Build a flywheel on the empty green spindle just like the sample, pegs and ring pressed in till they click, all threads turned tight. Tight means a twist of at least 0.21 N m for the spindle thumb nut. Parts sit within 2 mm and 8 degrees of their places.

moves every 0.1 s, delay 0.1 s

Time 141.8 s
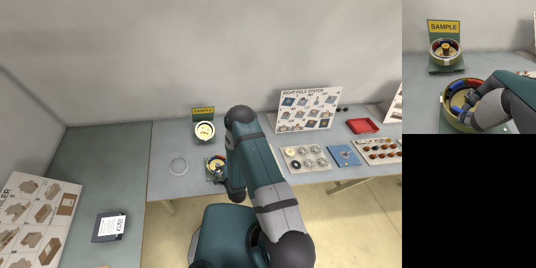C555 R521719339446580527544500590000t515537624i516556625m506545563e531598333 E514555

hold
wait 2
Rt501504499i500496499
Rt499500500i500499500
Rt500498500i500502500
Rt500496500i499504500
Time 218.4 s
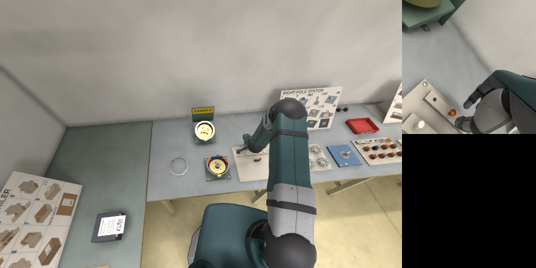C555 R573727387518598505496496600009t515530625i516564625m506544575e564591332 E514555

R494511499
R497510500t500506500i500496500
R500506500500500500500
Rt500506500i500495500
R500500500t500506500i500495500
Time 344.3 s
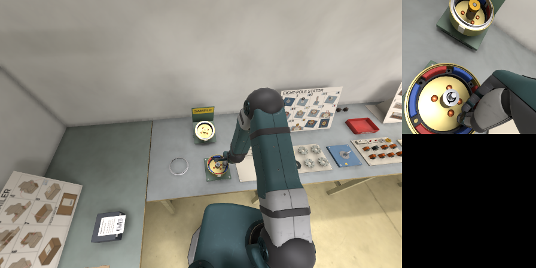C555 R534724351488595470511531595000t515537624i516555625m507544574e542578329 E514555

R498501502m499500501
R498502502
R499502501
hold
hold
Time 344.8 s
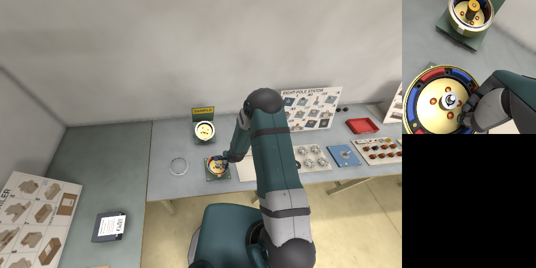C555 R534724352488595470511531594000t515537624i516555625m506543575e542578329 E514555

hold
hold
Ri499504501
Rm501500500
R500500499i499505501
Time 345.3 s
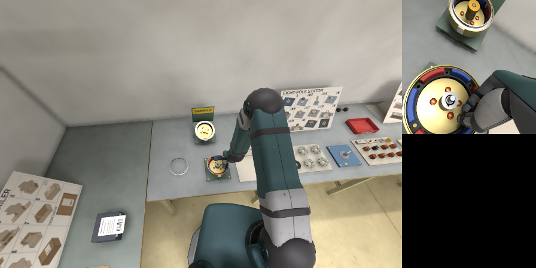C555 R534724352488595470511531594000t515537624i516555625m506544575e542578329 E514555

R500498499
R503499499500501500500
R506500498
R505502498500501500500i500499500
R502503499i500498500
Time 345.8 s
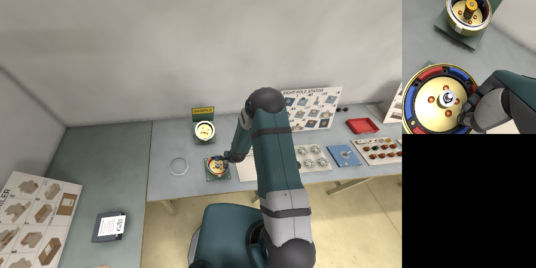C555 R535724351488595471512531594000t515537624i516559626m507544575e543578328 E514555

R501503500i500497500
hold
Ri500498499m499500500
hold
hold
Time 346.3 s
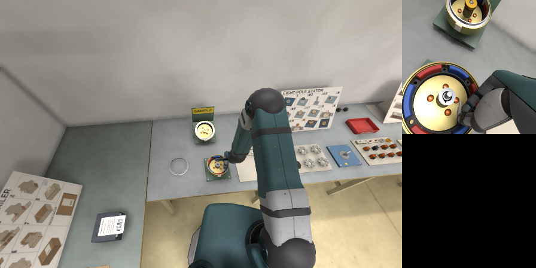C555 R536724351487595471512531594000t515537624i516554625m506543575e543578329 E514555

Ri500501500
hold
Ri500502500m500500499
R499498500
R498495500t500495500i499509501
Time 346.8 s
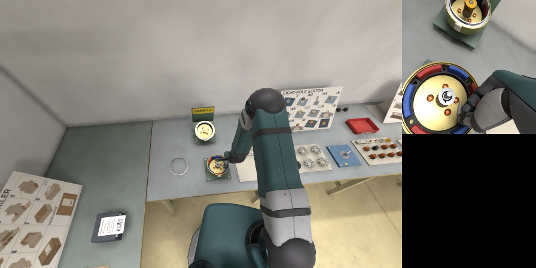C555 R536724351487595471512531594000t515537624i517555625m506544574e543578329 E514555

R497495501504500500500t500490500i498515500
R497497501509499501500i499511500
R497500501513499501500
R496501501515499502500
R496501501513500502500i499503501
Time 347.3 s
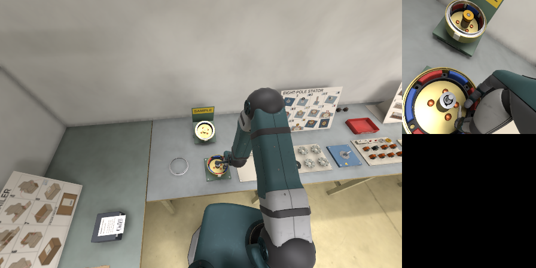C555 R534723352486598487511515598012t515528624i516567625m506544574e542579329 E514555

R497500501510500501500i499501501
R498501500506500501500i500499500m500500501
hold
R500500500
hold
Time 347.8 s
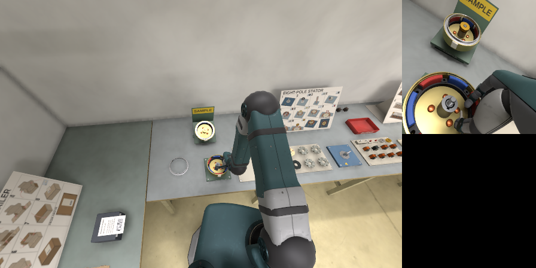C555 R533723352485599496511505599013t515527624i516567625m506543575e541582330 E514555

hold
R500503500
R500507500
R500508500
R501506500
R501504501
Rt500503500i499498500
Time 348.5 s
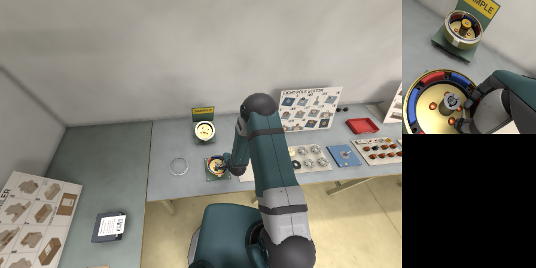C555 R533726352485599497511505599012t515527624i516565625m506543575e541585331 E514555

R500502500500498499500i499500500m500500499
R500501499500496497500m500500497
Rt500502500i500499500
R500501499i500499500m500500497
Rt500502500
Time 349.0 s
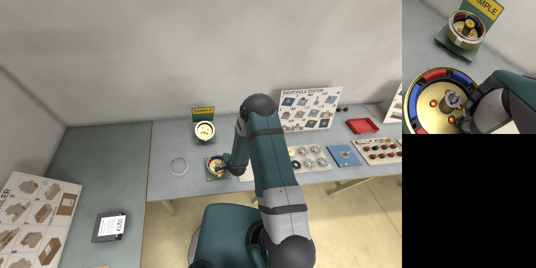C555 R533726352487599496507505600008t515530624i516563625m506544572e541586331 E514555

Rt499500500i500502500m500500503
Rt500499500i500501501m500500502
R500500500t500499500m500500502
Ri499500501m500500502
Rt500503500i500497500
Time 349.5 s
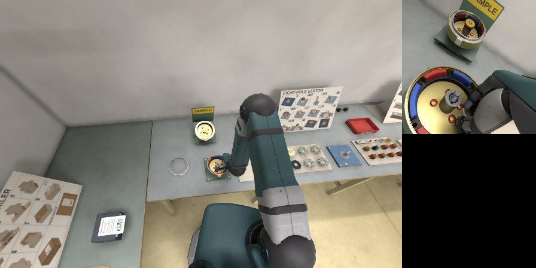C555 R533726352487599496507505600007t515531624i516563626m506543574e541585331 E514555

R500500499500498499500i500497499m500500499
R500500498500496497500t500503499
R499500499500495497500t500502499i500498499m500500497
R499500499500496498500
Rt500501500i500499500m500500498
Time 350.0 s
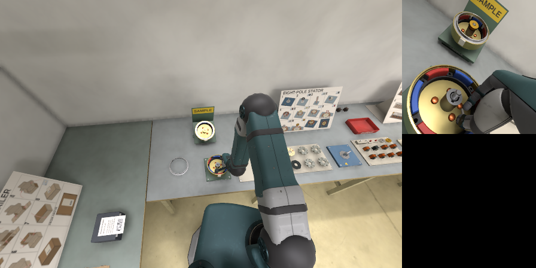C555 R533726352491600496501504600002t515534623i516560625m506543572e540585331 E514555

R500500499500499499500
hold
Rm500500499
hold
hold
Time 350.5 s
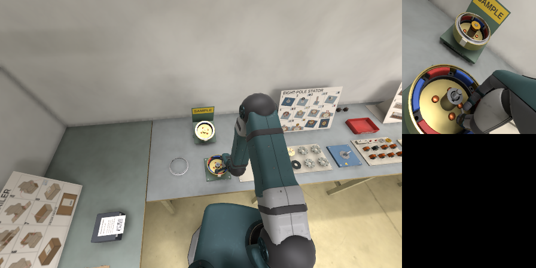C555 R533726352492600496500504600002t515535624i516560625m506544570e540585331 E514555

hold
hold
R499500499
R498500498
hold
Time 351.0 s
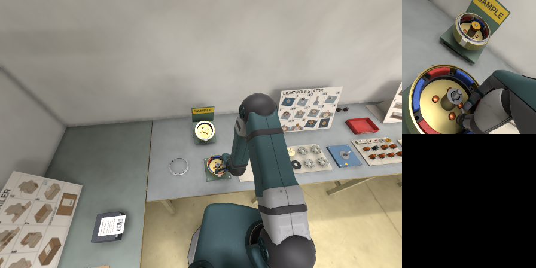C555 R533726351492600496500504600002t515535624i516560625m506544570e540585331 E514555

R498501498500500500500
hold
hold
hold
hold
R500501500499502502500
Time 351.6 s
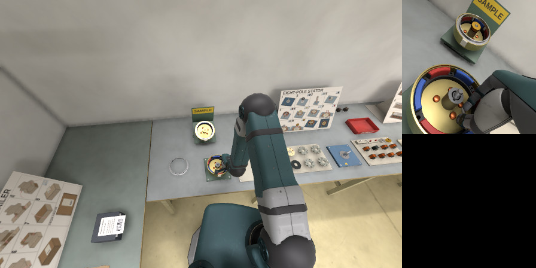C555 R533726351492600496500504600002t515535624i516560625m506544570e540585331 E514555

R501501500499506503500
R502501501500508504500
R503501501500508505500
R503500501500509505500
R503500500500509505500
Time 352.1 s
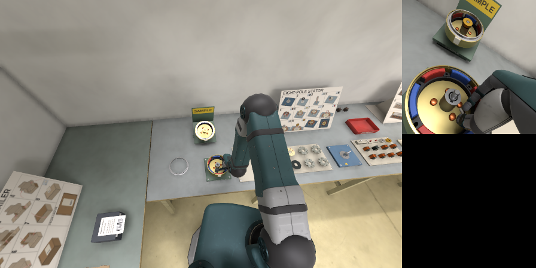C555 R534726351484599497513505599001t515535624i516559625m506544570e542586332 E514555

R501501499499506504500
hold
R498501498499500500500
R498501498499499500500
R498502498
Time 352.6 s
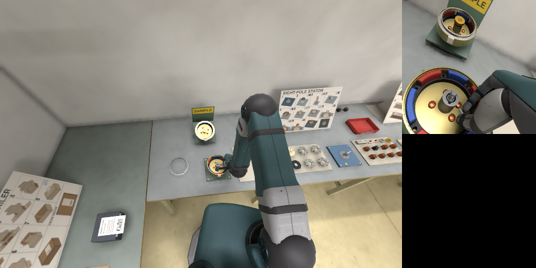C555 R534726351480598497517506598001t515535624i516559625m506544570e542586332 E514555

hold
hold
hold
R498501501499499500500t500499500i500501500
R498501502499498499500m500500501
R498501502
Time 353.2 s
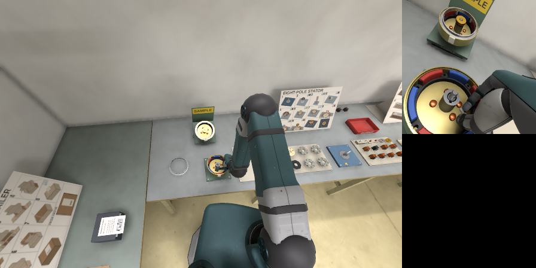C555 R533726351481598496516507598002t515534624i516559625m506543570e542586332 E514555

R498501502500498499500
hold
hold
R499500500499500500500
hold
